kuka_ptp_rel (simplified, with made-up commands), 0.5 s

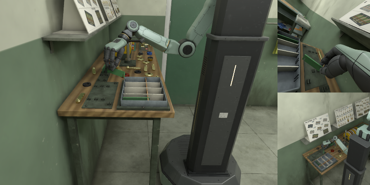R joints -91 22 93 40 -78 -49, -85 611 98, -21 20 -96, -78 56 29, 0, tips 19 48 148, 30 66 150, 8 65 149, -13 52 67. Torso joints 676. Base. Camera -1053 483 407, 90 -2 -43, -1 -100 2

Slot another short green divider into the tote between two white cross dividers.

PTP_REL {A1 -9.40, A2 3.39, A3 -3.96, A4 4.25, A5 -12.83, A6 -13.67}
GRIP(0.1)
